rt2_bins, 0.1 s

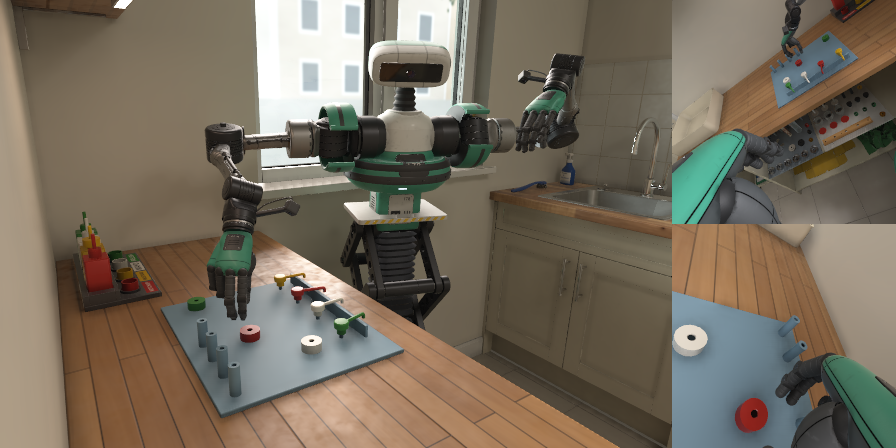R 493 -497 70, -1 0 -100, 96 -27 -1, 48, tips 14 15 124, 24 78 125, 7 79 126, -10 40 66, -22 40 59. L 299 236 337, 0 0 -100, -46 89 0, 96, tips 15 12 123, 21 -106 124, 4 -106 125, -13 -107 122, -28 -104 102. Base. Camera 1295 -510 438, -94 23 -26, 24 97 0

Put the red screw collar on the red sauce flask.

0 129 130 125 128 128 128 126 128 128 128 128 128 128 128 128 128 128 128 128 128 128 128 128 128 128 128 128 128 0 128 128 128 128 128 128 128 128 128 128 128 128 128 128 128 128 128 128
